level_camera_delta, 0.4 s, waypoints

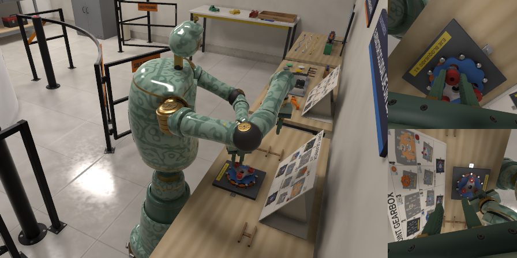R 334 623 972, 1 100 0, -99 1 15, 36. L 239 890 1085, 0 100 0, 99 0 10, 26. Base. Camera 968, 2 54 84, 100 -4 0

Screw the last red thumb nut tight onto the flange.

R500500500 L500503500500512500474 B500500500
